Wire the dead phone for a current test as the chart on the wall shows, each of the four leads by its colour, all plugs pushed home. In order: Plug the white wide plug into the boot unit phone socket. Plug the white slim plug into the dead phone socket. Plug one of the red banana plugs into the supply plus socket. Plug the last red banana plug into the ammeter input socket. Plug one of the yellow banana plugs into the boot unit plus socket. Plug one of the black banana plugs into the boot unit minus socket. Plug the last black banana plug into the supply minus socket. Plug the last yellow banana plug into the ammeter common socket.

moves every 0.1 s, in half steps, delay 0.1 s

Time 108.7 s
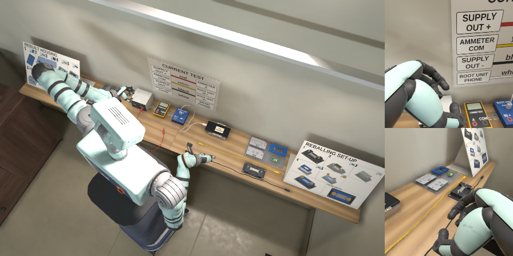C562 R524868402511581558598502480010t515523590i515556592m505537562e482851310 L419835475568573497490506401014t514479591i514442592m505464562e334755450

B489554543
B488558546
B488558547
B489554544
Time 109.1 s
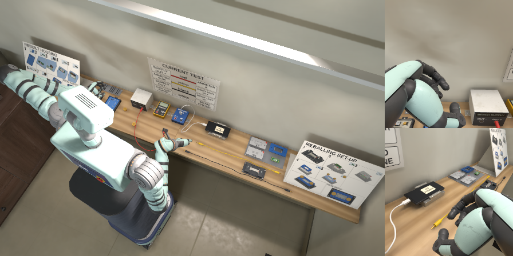C562 R485867429503581558600500495010t515523590i515556592m505537562e461851331 L370836485569572508505505400014t514479591i514442592m505464562e293755445

B490548539
B492541533
B494531525
B496519515
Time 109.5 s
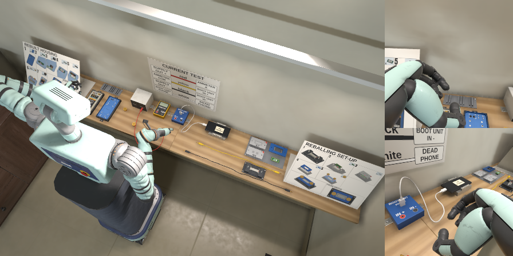C562 R464867441497581559600500505010t515523590i515556592m505537562e450851340 L344836485568572514515506401014t514479591i514442592m505464562e272755440

hold
hold
hold
hold
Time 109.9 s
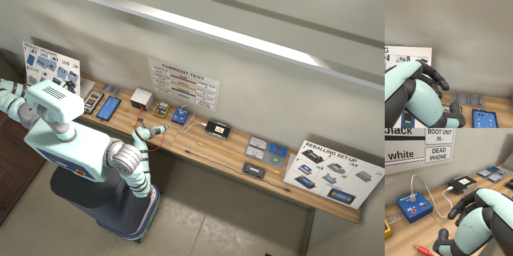C562 R461867442496581559600500506010t515523590i515556592m505537562e446851343 L340836485567573515516506402014t514479591i514442592m505464562e265755438

hold
hold
hold
hold
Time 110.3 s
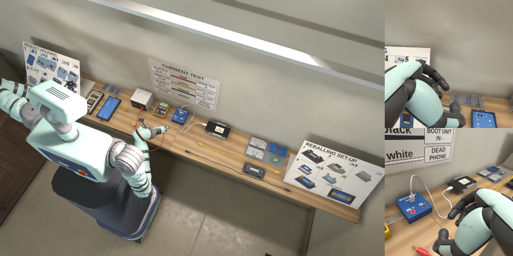C562 R460867442496581558600500506010t515523590i515556592m505537562e446851343 L339836485567572515516506402014t514479591i514442592m505464562e265755437

hold
hold
R504532511t500499500e518500508
R503566524500502500500e526500519
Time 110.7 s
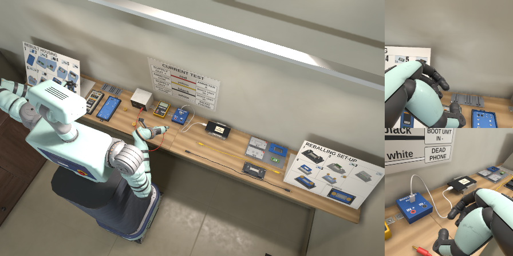C562 R460870443496581558600500506011t515523590i515556592m505537562e448851344 L340836485567572515516506402014t514479591i514442592m505464562e265755437

R504582528e521500520
R503586524e515500521
R502580518500502500500e510502520
R503570514e508502521
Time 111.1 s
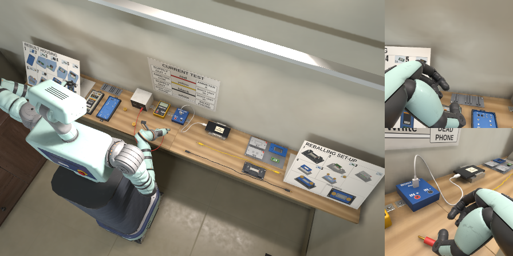C562 R461889449498581559600499504011t515522590i515556592m505537562e451851349 L340836485567572515516506402014t514479591i514442592m505464562e265755437

R502556508e506500517
R503542505500500502500 L502496498
R503530504
R501522504
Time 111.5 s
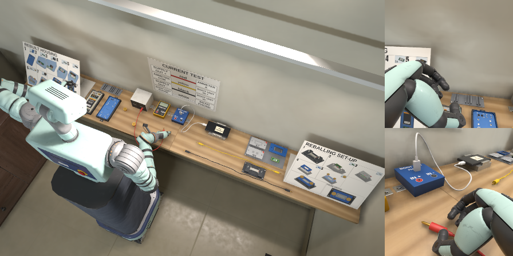C562 R461899451498581559600500504011t514522590i515556592m505537562e452851352 L340836485567572515516506402014t514479591i514442592m505464562e265755437

R500516502
R500512500
R502506500
hold
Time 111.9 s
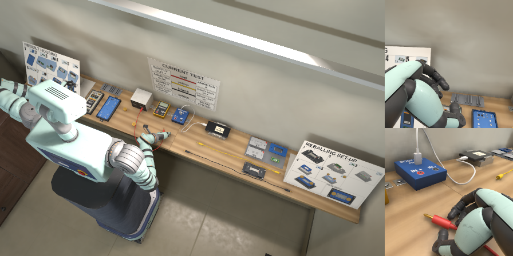C562 R461903452498581559600500504011t515522590i515556591m505537562e452851354 L339836485567572515516506402014t514479591i514442592m505464562e265755437

Ri499501500
hold
Rt500503500i500498500
R502500500500502500500t500505500i501496500
hold
Ri500496500
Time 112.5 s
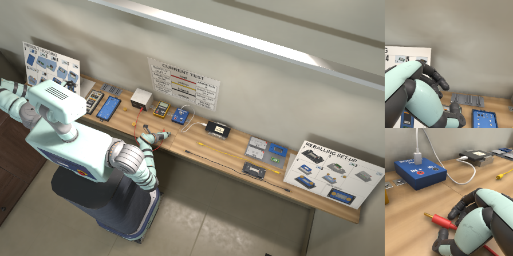C562 R461903452498581559600500504009t515524590i515555591m505537562e451851354 L339836485567572515516506402014t514479591i514442592m505464562e265755437

Ri500496500
Rt499502500i500496500
R502500498i500496501
Rt499498500i500501500
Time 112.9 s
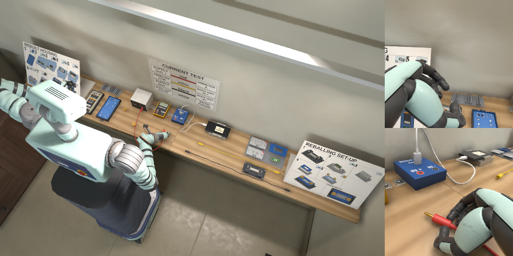C562 R461903452498581559600500503003t515527590i515550591m505537562e451851354 L339836485567572515516506402014t514479591i514442592m505464562e265755437

Rt499501499i500498499
Rt500504498i501495498m500500498
Rt500506498i501494498m500500497
R504494499
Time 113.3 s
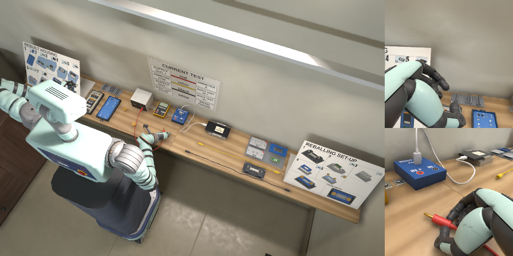C562 R461903452498581559600500503003t515527590i515549591m505537562e451851354 L339836485567572515516506402014t514479591i514442592m505464562e265755437

R506486499i501495498m500500497
R505476495t500503499i500496499m500500497
R502470489t500502499i500498499
R501460487m500500497e505498483
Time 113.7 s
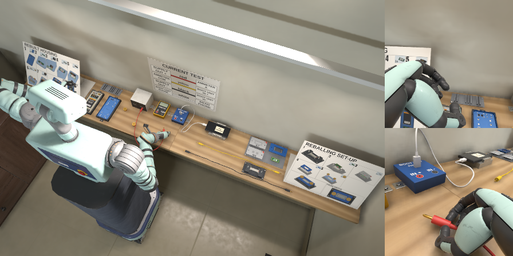C562 R461901451498581559600500503002t515528590i516548591m505537558e451851353 L340836485567572515516506402014t514479591i514442592m505464562e265755437

R501456487t500502499
R502472491
Rt500503499i500497499
R502496500
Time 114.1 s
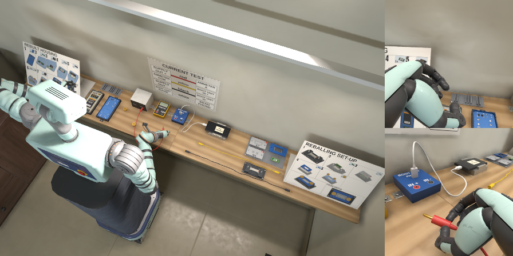C562 R461893449498581559600500503002t515527590i515548591m505537555e451851350 L339836485567572515516506402014t514479591i514442592m505464562e265755437

Rt500502499i500498499
Rm500500501
hold
R502496498500498500500t501503499i501497499
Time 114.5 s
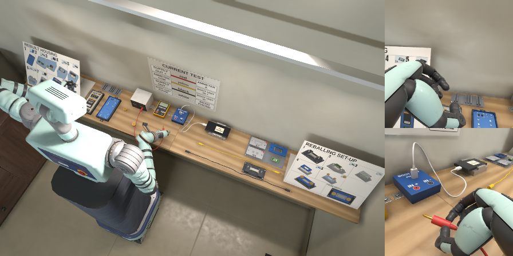C562 R461893449498581559600500503002t514527590i515548591m505537555e451851350 L339836485567572515516506402014t514479591i514442592m505464562e265755437

R499490496492486500500t501504499m500501499
R496484493481476498500i501496499
R496480489479472496500i500496498m500501498
R493476487479470496500t500504499i500495498e536492497
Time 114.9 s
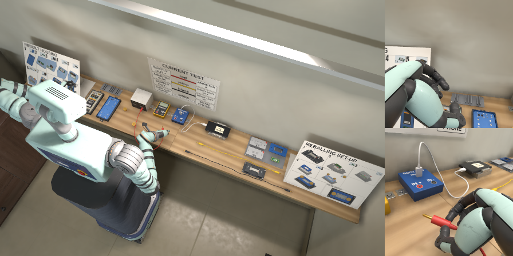C562 R461891448493585552599500513002t515528590i516548592m505537555e454850349 L339836485567572515516506402014t514479591i514442592m505464562e265755437

R491474488479470496500
R489476488480470494500t500506498m500500499
R487474488480470492500t501505498
R488472490480470492500
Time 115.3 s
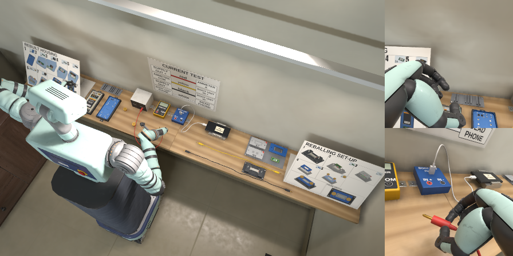C562 R458886445487593534592499538002t514528591i515548592m505538554e462848349 L340836485567572515516506402014t514479591i514442592m505464562e265755437

R488474490481470490500
R486474491481470488500e519496514
R484474493481472488500t500505498e518496519
R485474497483472487500i501495497
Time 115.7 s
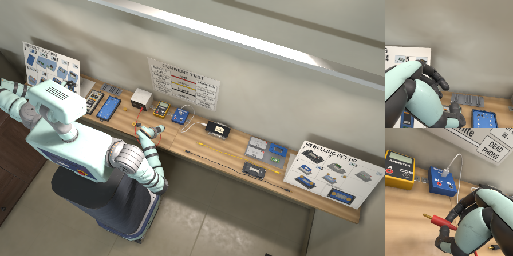C562 R455881443489598519583499556002t515528591i515548592m505538553e465848351 L339836485567572515516506402014t514479591i514442592m505464562e265755437

R485474499485470487500i501496498
R486476501485470487500
R485476505485472485500
R485480507486472482500
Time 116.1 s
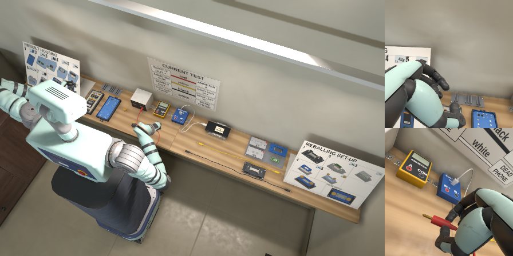C562 R452876442497600505568499574002t514528591i516548592m505538553e467847355 L340836485567572515516506402014t514479591i514442592m505464562e265755437

R488480509488470482500
R488482513488470482500
R489484517490472482500e516490538
R490486519490472482500e518488539
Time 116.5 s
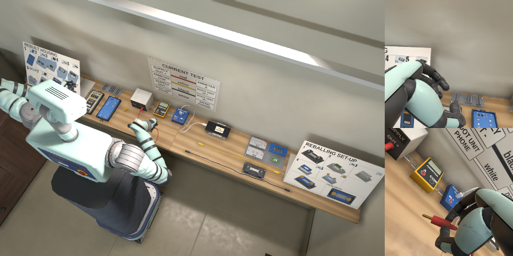C562 R449872444511599496549498587002t514528591i516548592m505538553e469846362 L339836485567572515516506402014t514479591i514442592m505464562e265755437

R492488522492470481500
R493490524494470481500
R494492528494472481500
R494494530496472480500
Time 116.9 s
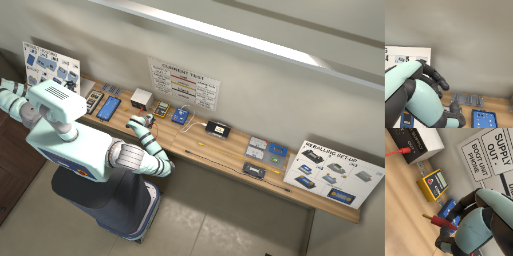C562 R447870449528596494528498596002t514528591i516548592m505538553e472843371 L340836485567572515516506402014t514479591i514442592m505464562e265755437

R497496533498470480500
R497498535500470480500
R498500537500470480500t501506497i501495497
R502502538500470480500t501507497i501494497e527468543
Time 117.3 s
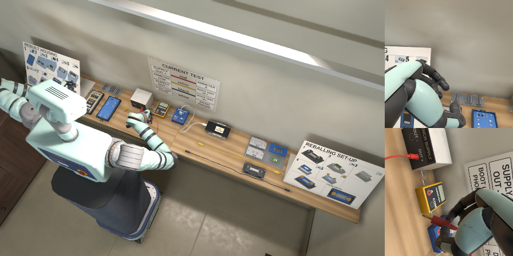C562 R446870458544590500505498600002t514528591i516548592m505538553e477839380 L339836485567572515516506402014t514479591i514442592m505464562e265755437

R502506538502470479500t501508496i501493496e527466541
R502508538504470481500t501509496i501492496e520468537
R504508540506472480500i501491495e519468535
R504512540506470480500t501509496
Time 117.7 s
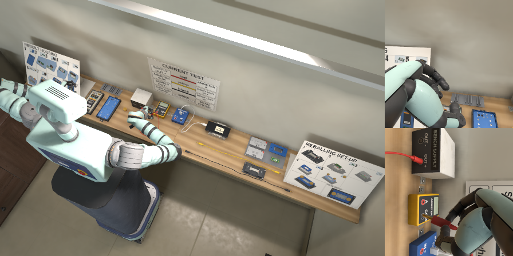C562 R446871467557581513482498598001t515528590i515547591m505538553e481832390 L340836485567572515516506402014t514479591i514442592m505464562e265755437

R506514538506470480500
R505514536508470482500m500500499
R505518534510470481500
R507520531510470481500
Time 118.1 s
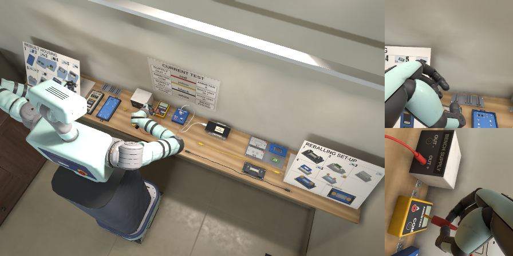C562 R448875478565568533457498590001t515528590i515547591m505538553e484825398 L340836485567572515516506402014t514479591i514442592m505464562e265755437

R508522529511470483500
R507524525511472485500
R506524517510480490500
R504520511507488496500
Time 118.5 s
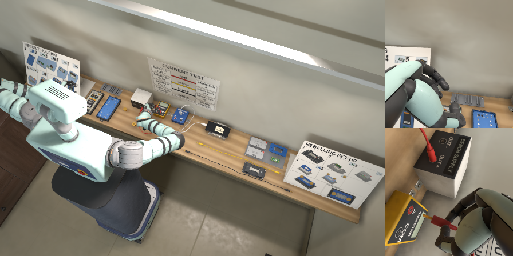C562 R449880485565557550440498580001t514528590i515547591m505538552e485822400 L340836485567572515516506402014t514479591i514442592m505464562e265755437

R503512505502494500500e495496507
Rt501506497i501494497e497494507
Rt501504498i501496498
Rm500500501
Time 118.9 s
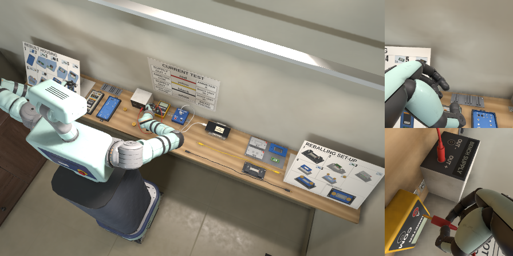C562 R449883488563554555436497576001t514528590i515547591m505538552e484822401 L340836485567572515516506402014t514479591i514442592m505464562e265755437

hold
hold
R501496496
hold
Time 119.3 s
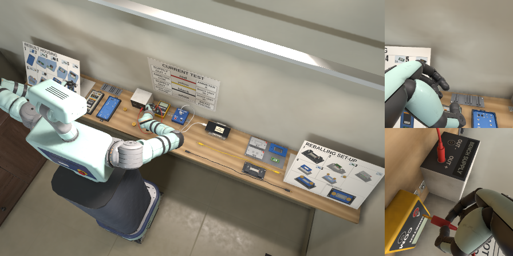C562 R449883487563555555436497576002t515528590i516547592m505538553e484822401 L340836485567572515516506402014t514479591i514442592m505464562e265755437

hold
R500504498
R500512498
R501512496
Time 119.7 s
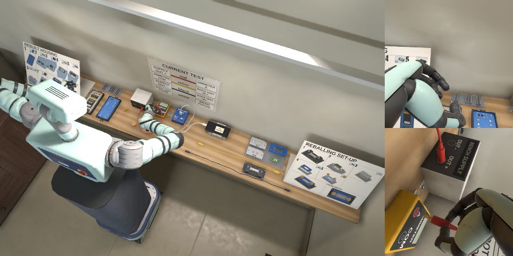C562 R449883487563555555436497576002t515528590i516547592m505538553e483822401 L340836485567572515516506402014t514479591i514442592m505464562e265755437

R501508496
R500506498
R500506498
R502502498
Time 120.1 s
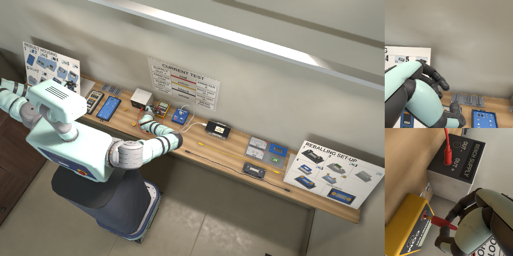C562 R449886487563555555436497576002t515528590i516547592m505538553e482824401 L340836485567572515516506402014t514479591i514442592m505464562e265755437

hold
Rt501506498
Rt501507497i501494497
Rt501509496i501492496
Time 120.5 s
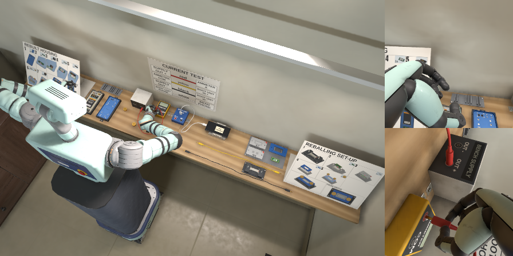C562 R449887487563555555436497576002t515528590i516547592m505538553e482824401 L339836485567572515516506402014t514479591i514442592m505464562e265755437

Rt502515492i503487491m500500501
Rt503521487i504481486
R504498499t504521486i505481485m500500499
R504500497t503520488i504481487m500500499
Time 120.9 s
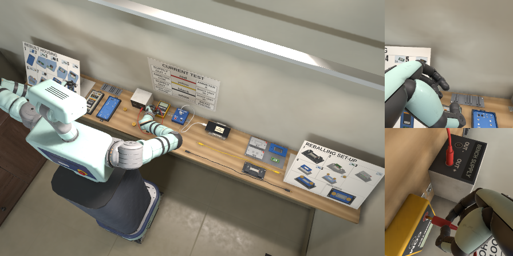C562 R449887487563555555436497576001t514529590i515547591m505538554e482824401 L340836485567572515516505402014t514479591i514442592m505464562e265755437

R504504497t503521487i504481486
R504508497t504521486i505480485
R503512495
R503514495t504521486
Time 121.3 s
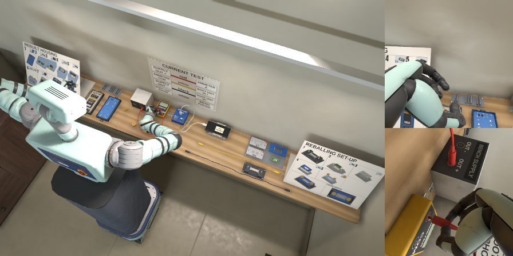C562 R450888487563554555436497576001t514529590i515548592m505538553e481824401 L339836485567572515516506402014t514479591i514442592m505464562e265755437

R503514495
R503516495500500500500
R504518497
R504516499
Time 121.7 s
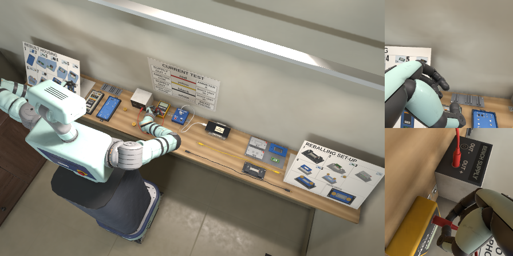C562 R450890487563554556436496576000t513530590i515548592m505538553e480825400 L339836485567572515516506402014t514479591i514442592m505464562e265755438

R504514497
hold
hold
R502502498500500500500t504516491i504483489
R502494498t501506497i501494497e505496503
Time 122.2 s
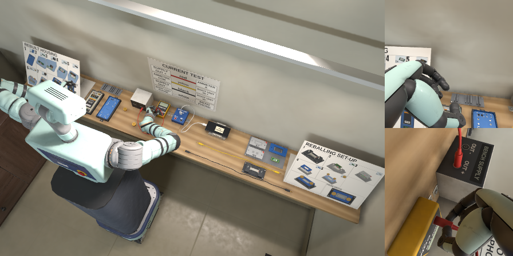C562 R449890487563554556436496576000t512530590i515548592m505538553e480826400 L339836485567572515516506402014t514479591i514442592m505464562e265755438

R502494498t500499500i500501500
hold
R499494496t500498500i500502500
R497492495t500498500i500502500
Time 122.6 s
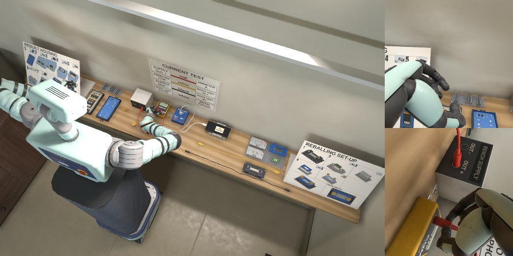C562 R449890487563554556436496576003t513528590i515549592m505538553e480825401 L340836486567572515516505402014t514479591i514442592m505464562e265755437

R492490489t500494500i499507499m500500501
R489482484502502500500t500491501i499509499m500499505
R486460472500508502500t501494501i499507500m500500505
R486438462496516503500t501497500m500500505
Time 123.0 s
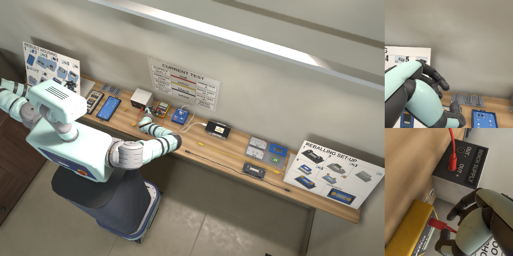C562 R448888485563554556436496577010t513523590i515555592m505537554e481826399 L340836485567572515516505402014t514479591i514442592m505464562e265755437

R498428460495524505500m500500505e516500480
R514422458494532509500e516502476
R529418455493534514500m500500503e518506468
R543420452493534516500i500500499m500500502e520506461
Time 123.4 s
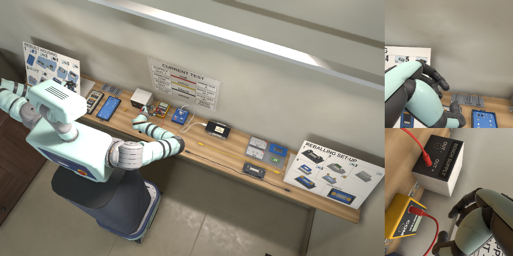C562 R447873476569559542450496587015t513520590i514559592m505537561e485826394 L340836485567572515516506402014t514479591i514442592m505464562e265755437

R555422452493534516500e524504458
R563426450493532518500
R571434448492530522500
R579440447495528524500
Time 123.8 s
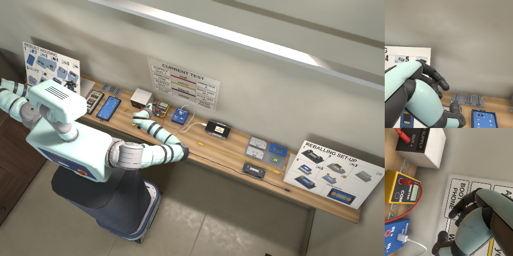C562 R460855464566572519476496597015t514520590i514558591m505537562e493826382 L340836485567572515516505402014t514479591i514442592m505464562e265755437

R585450448495528524500e543474442
R587462449495526526500e547462439
R590474451498524529500e547456429
R592486450498524531500e545450421
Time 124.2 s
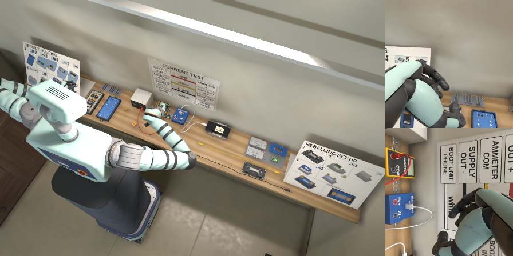C562 R476847454555583506493497600015t514520590i514558591m505537562e501820371 L340836485567572515516506402014t514479591i514442592m505464562e265755437

R588498453500522531500e536446419
R587508455502518530500
R583518458503516532500
R578526461503516534500
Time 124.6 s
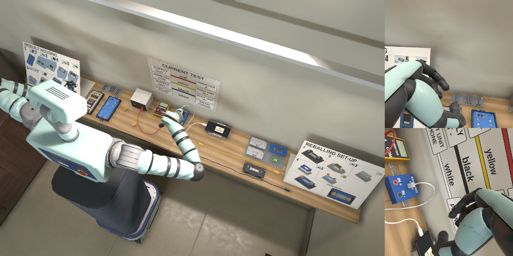C562 R495847444533594499510498600015t514520590i514558591m505537562e509809353 L340836485567572515516506402014t514479591i514442592m505464562e265755437

R575532466505514534500
R571538467507514533500
R563544470507512533500
R558548474507510535500
